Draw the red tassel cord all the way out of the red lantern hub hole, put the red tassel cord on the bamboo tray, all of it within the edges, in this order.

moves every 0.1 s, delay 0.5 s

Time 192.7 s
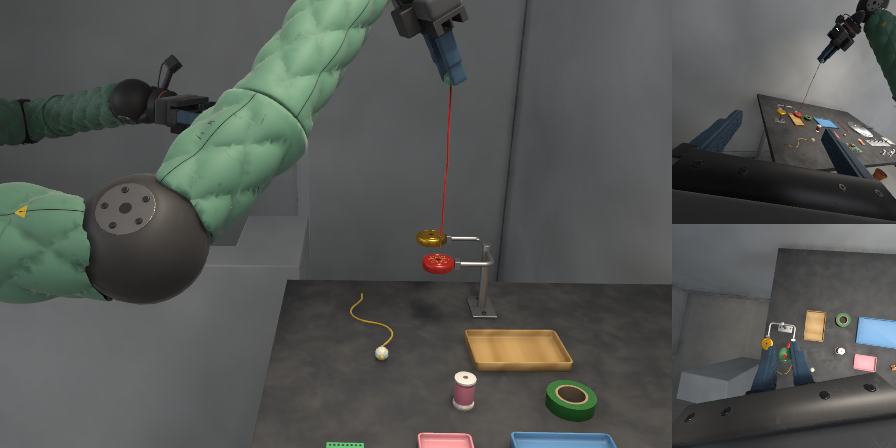C522 R544536473542589515531501405019e455555380 L455565541593507463464490407110e308588638

R515498476500501501500e500497500
R517499473499501501500e501497503
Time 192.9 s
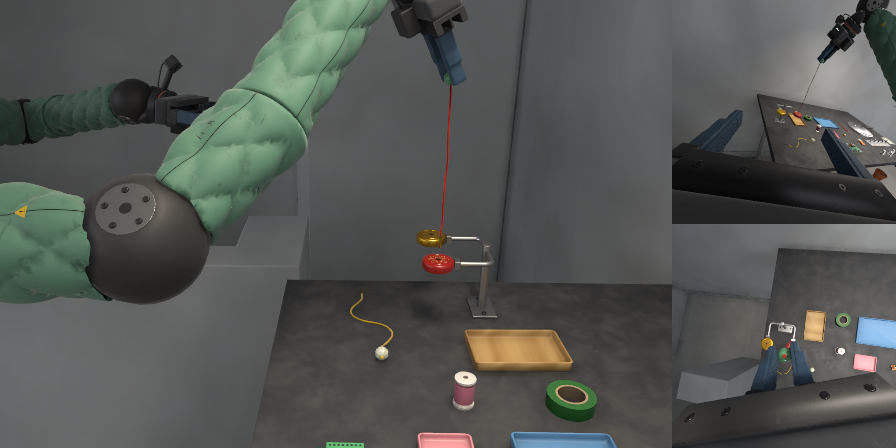C522 R544536473542589515531501405019e455555380 L455565541593507463464490407110e308588638

R519501472499501501500
R518503473500501501500
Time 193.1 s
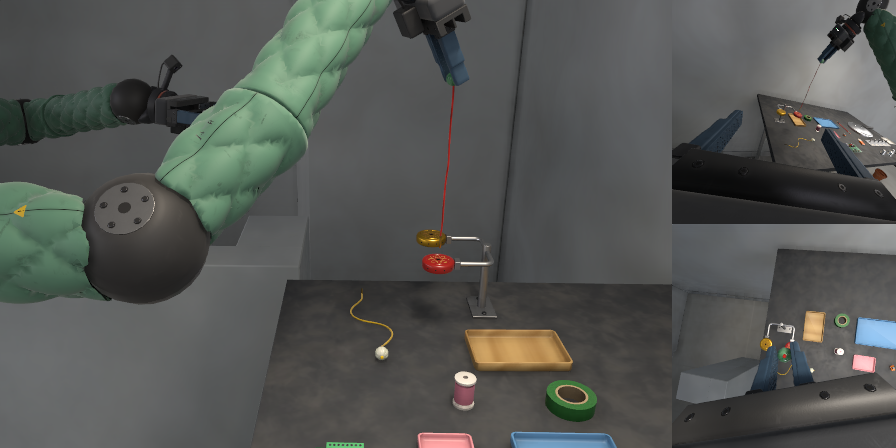C522 R545536472542589515531501405019e455555380 L455565541593507463464490407110e308588638

R515511476500502501500
R513518480
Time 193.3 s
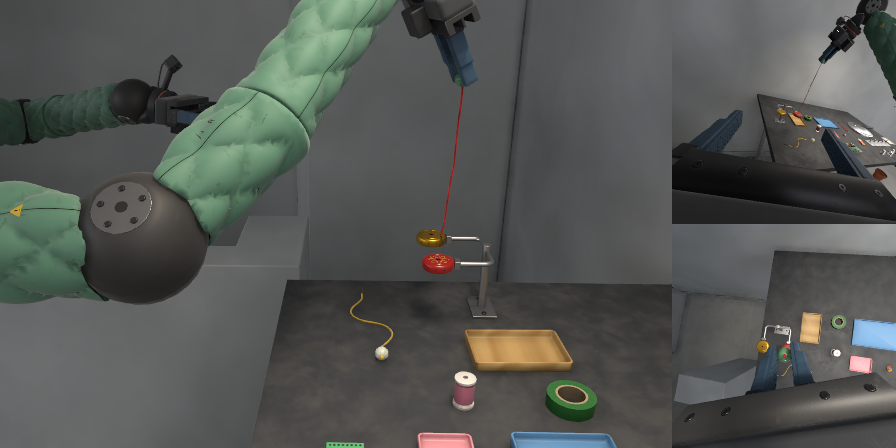C522 R547536468542590514530501405019e455554378 L455565541593507463464490407110e308588638

R509525486499501501500
R504529491499501501500
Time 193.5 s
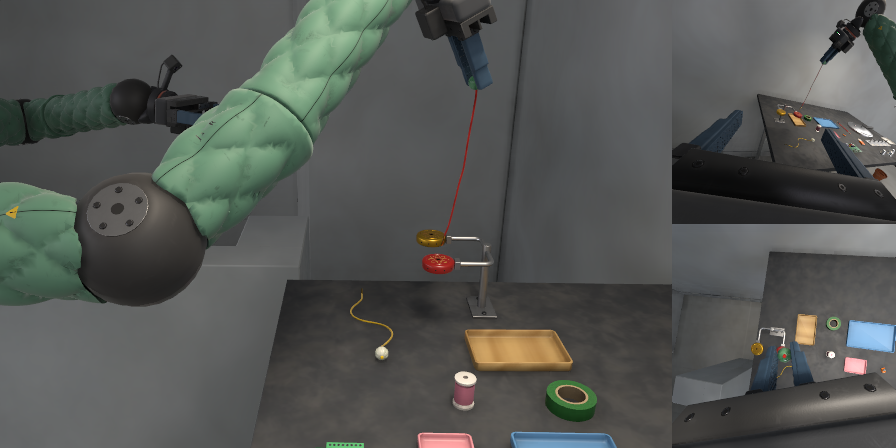C522 R551536462541590513530501405019e455554377 L455565541593507463464490407110e308588638

R501531496499501501500
R499531498500501501500
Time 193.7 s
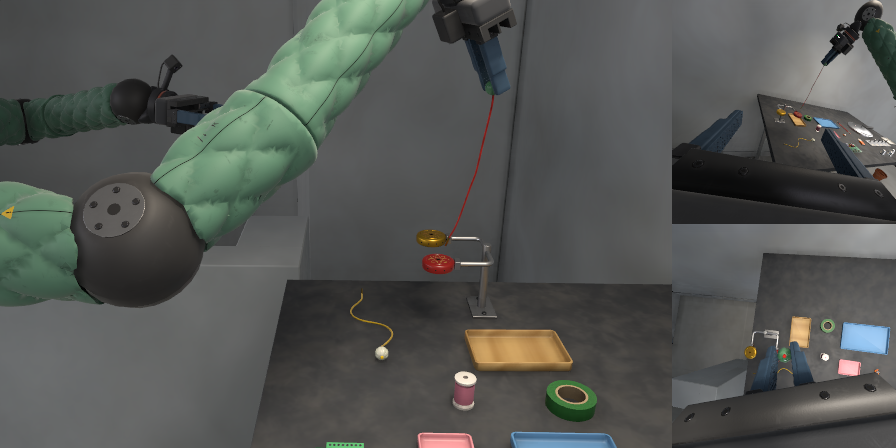C522 R556537457540591513529501404019e455553375 L455565541593507463464490407110e308588638

R499528499500501501500
R499524498500501501500
